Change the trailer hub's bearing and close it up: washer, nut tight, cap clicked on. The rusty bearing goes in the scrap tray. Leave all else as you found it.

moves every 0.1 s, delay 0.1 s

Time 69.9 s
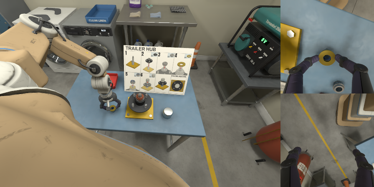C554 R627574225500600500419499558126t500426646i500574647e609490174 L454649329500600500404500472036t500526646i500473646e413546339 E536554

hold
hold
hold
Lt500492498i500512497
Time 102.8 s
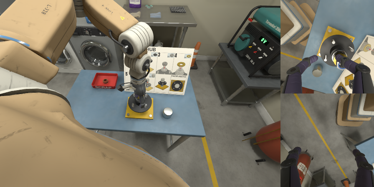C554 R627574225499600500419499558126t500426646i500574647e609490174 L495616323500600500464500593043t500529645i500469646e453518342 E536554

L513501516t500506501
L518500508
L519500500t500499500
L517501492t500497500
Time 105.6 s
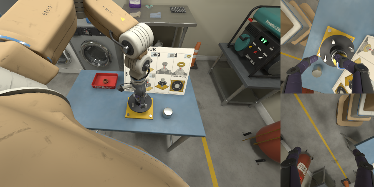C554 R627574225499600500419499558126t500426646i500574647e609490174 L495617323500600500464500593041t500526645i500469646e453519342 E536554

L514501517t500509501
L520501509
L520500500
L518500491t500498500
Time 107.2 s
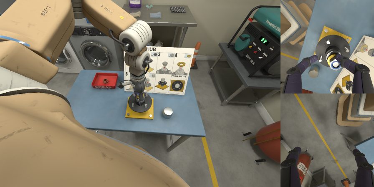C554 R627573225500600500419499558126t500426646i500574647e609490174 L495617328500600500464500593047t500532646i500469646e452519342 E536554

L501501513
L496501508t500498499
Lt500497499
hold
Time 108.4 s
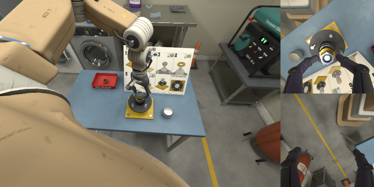C554 R626574225499600500419499558126t500426646i500574647e609490174 L497617333500600500416500555043t500530646i500471646e451521343 E536554

hold
L499501499t500494500i500506500
L499502499t500488500i500513500
Lt500491500i500510500
L499502499t500489497i500517495
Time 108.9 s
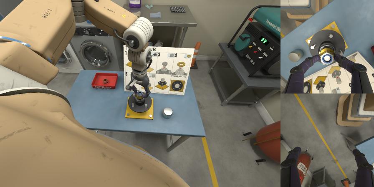C554 R626574225499600500419499558126t500426646i500574647e609490174 L497617333500600500416500555029t500522646i500477647e451521343 E536554

Lt500476489i500534482
Lt500464478i500549465
L499501500500504500500t500462476i500551461
L500500500500523500500t500462476i500552461
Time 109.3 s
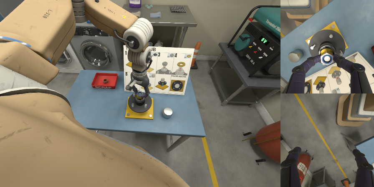C554 R626574225499600500419499558126t500426646i500574647e609490174 L496618333500600500417500555023t500519645i500480646e451522343 E536554

L500500499500545500500e503492498
L500500499500556500500t500463477
L500500499500558500500
L500500499500559500500
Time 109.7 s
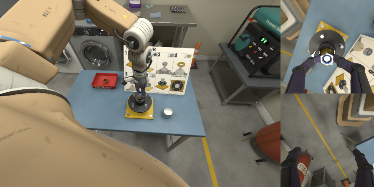C554 R626574225499600500419499558126t500426646i500574647e609490174 L496618333500600500468500595023t500519645i500480646e452520342 E536554

L499500499500558499500e503492497
L499500499500558499500
L499500499501558500500e501500500
L499500498501558500500
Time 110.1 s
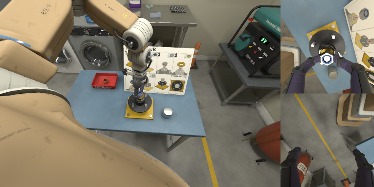C554 R626574225499600500419499558126t500426646i500574647e609490174 L497618333500600500550500587023t500519645i500480646e453517341 E536554

L499500499500558500500
L499500499500559500500e500500500
L499500499500559500500
L499500499500557500500
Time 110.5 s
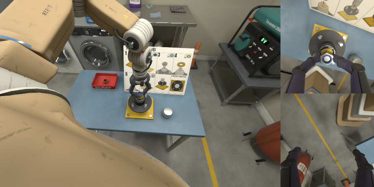C554 R626574225499600500419499558126t500426646i500574647e609490174 L497618333500600500598500518023t500519645i500480646e453518341 E536554

L498500499500558500500
L498500499500559500500e496504502
L498500499500558500500
L498500499500558500500
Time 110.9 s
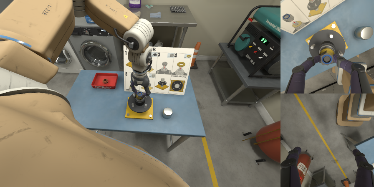C554 R626574225499600500419499558126t500426646i500574647e609490174 L497618333500600500579500439023t500519645i500480646e453517341 E536554

L498500499500559500500
L498500500500558500500
L498500500500555500500e503492497
L499500500500534500500
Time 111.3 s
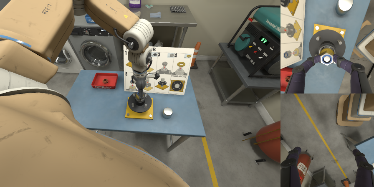C554 R626574225499600500419499558126t500426646i500574647e609490174 L497618333500600500506500400023t500519645i500480646e454516341 E536554

L499500500500514500500
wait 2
L499499500t500470485i500543474
L499498500t500489496i500517494
Lt500501500i500499500
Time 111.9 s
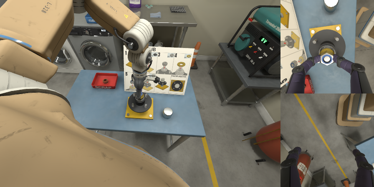C554 R626574225499600500419499558126t500426646i500574647e609490174 L497618333500600500485500401023t500520645i500480646e454515340 E536554

Lt500503500i500497500
Lt500504500i500495500
L499500499500496500500t500508500i500491500
L499500499500477500500t500508500i500493500
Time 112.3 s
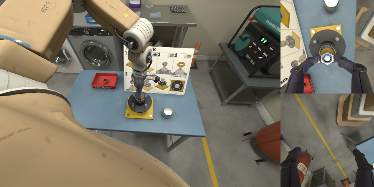C554 R626574225499600500419499558126t500426646i500574647e609490174 L497617333500600501485501401032t500524646i500476646e454514340 E536554

L499501499500456500500t500504500
L498501500500444500500
L499501500500443499500e497505502
L499501499500443499500
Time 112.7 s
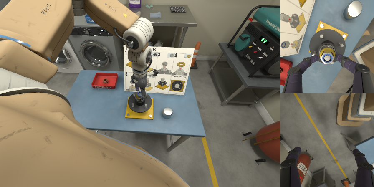C554 R626574225499600500419499558126t500426646i500574647e609490174 L496617333500600500547500412044t500530646i500470646e453517341 E536554

L499501499500442500500
L499501500500443500500
L500501499500442500500
L499501499500442500500e499505501
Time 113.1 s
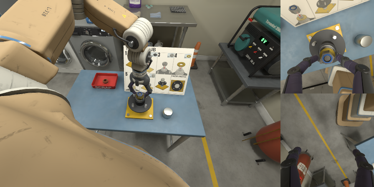C554 R626574225499600500419499558126t500426646i500574647e609490174 L497617333500600500597500476044t500530646i500470646e452519342 E536554

L499501499500446500500
L499500499500465500500
L499500499500487500500
hold
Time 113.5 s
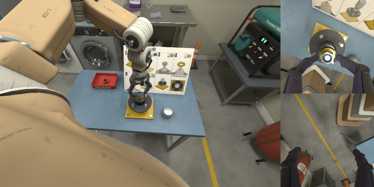C554 R626574225499600500419499558126t500426646i500574647e609490174 L497617333500600500593500537044t500530646i500470646e451521343 E536554

L499501500
Lt500495500i500506500
L499502499t500489500i500512500
L499503499t500489500i500512500
Lt500496499i500506498
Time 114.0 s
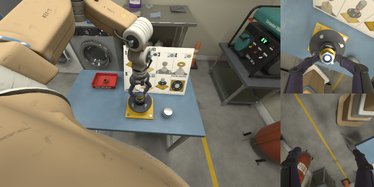C554 R626574225499600500419499558126t500426646i500574647e609490174 L496617333500600500593500537033t500525646i500475646e451521343 E536554

Lt500484494i500523490
Lt500470484i500542474
L499501500500503500500t500462477i500550463
L499500500500520500500i500549464
L499500499500537500500t500463477i500550463
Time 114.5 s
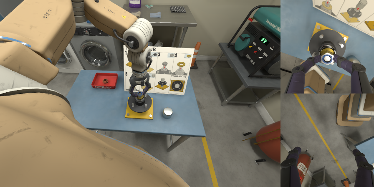C554 R626574225499600500419499558126t500426646i500574647e609490174 L497618333500600500593500536023t500520645i500481645e451522343 E536554

L499500499500546500500t500463478e503493498
L499500499500549500500
L499500499500548500500
L499500500500544500500
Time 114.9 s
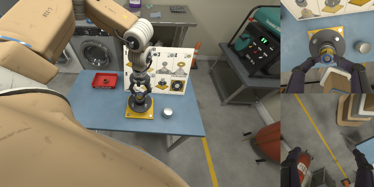C554 R626574225499600500419499558126t500426646i500574647e609490174 L497618333500600500597500475023t500520644i500480645e452520342 E536554

L499500500500528499500
L499500500500512499500
hold
hold
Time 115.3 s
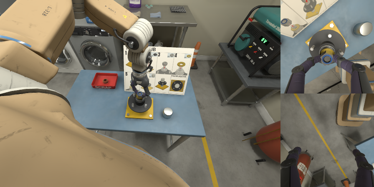C554 R626574225499600500419499558126t500426646i500574647e609490174 L497618333500600500579500438023t500520645i500480645e452519342 E536554

L499499499t500471485i500542476
Lt500489496i500516494
L499498499t500501500i500499500
L499496499t500503500i500497500
L499491499t500504500i500496500
L502485499t500518500i500483500
